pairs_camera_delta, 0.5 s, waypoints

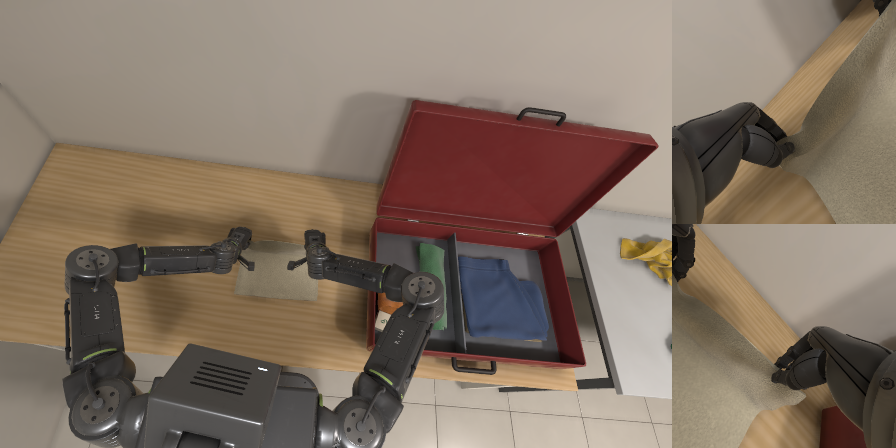R -88 69 1146, -14 31 94, -8 -95 30, 0, tips 13 32 105, 19 43 106, 2 41 106, -11 38 103, -23 40 92. L -291 64 1157, -8 32 94, -25 91 -33, 0, tips 16 -39 102, 13 -51 105, 3 -48 105, -11 -44 102, -23 -45 92. Base. Camera 1965, 12 -44 -89

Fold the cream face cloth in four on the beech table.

R: position x=-3 y=+37 z=-14 rotation rx=+4.1 ry=-0.1 rz=+0.6 grip=+1 thumb thumb_x=+5 thumb_y=+35 thumb_z=-19 index index_x=-4 index_y=-21 index_z=-11 middle middle_x=+3 middle_y=-10 middle_z=-6 ring ring_x=+0 ring_y=+0 ring_z=+0 | L: position x=-2 y=+27 z=-11 rotation rx=+4.2 ry=+1.0 rz=+0.1 thumb thumb_x=+1 thumb_y=-21 thumb_z=-13 index index_x=+3 index_y=+19 index_z=-7 middle middle_x=+1 middle_y=+8 middle_z=-4 ring ring_x=+0 ring_y=+0 ring_z=+0 little little_x=+0 little_y=+0 little_z=+0 | base forward=+0 left=+0 turn_left=+0.0
